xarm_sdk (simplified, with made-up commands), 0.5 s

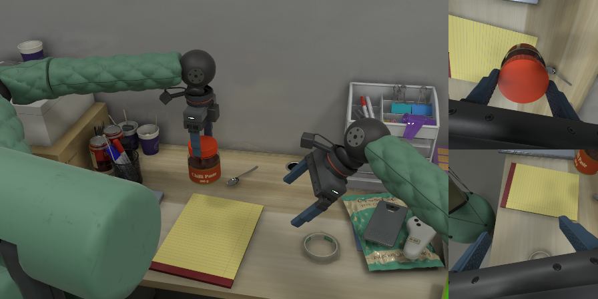R 583 228 959, -47 44 -76, 49 85 18, 110. L 536 537 960, 0 1 -100, 77 63 0, 74. Camera 58 -385 1616, 42 72 -55, 85 -53 -5
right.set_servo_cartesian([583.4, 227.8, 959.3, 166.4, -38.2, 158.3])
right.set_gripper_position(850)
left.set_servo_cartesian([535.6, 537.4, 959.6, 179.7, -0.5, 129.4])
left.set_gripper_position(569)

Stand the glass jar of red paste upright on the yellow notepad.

right.set_servo_cartesian([552.0, 262.6, 909.4, 164.8, -54.5, 149.7])
left.set_servo_cartesian([492.0, 426.2, 928.8, 180.0, 0.0, 111.6])
left.set_gripper_position(494)
